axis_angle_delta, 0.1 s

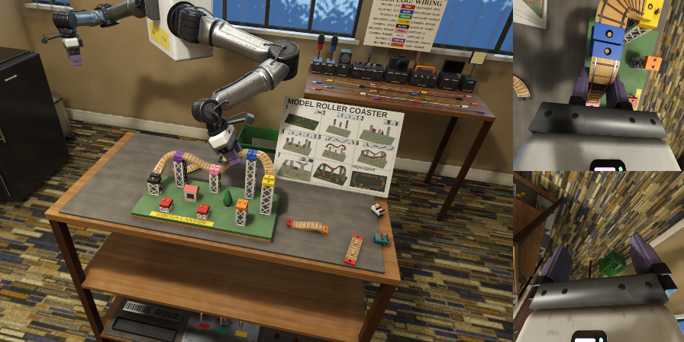R 385 -339 207, 0 0 -100, 0 -100 0, 94. L 121 687 176, -38 39 -84, 71 71 1, 29. Base. Camera 605 1459 782, -48 -66 -58, -83 55 6

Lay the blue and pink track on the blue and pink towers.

right position: 0.0 0.0 0.0
left position: 0.0 0.0 -0.1; rotation: 0.98 0.21 -0.04 0.1; gripper: 4.0
base: 0.0 0.0 0.0
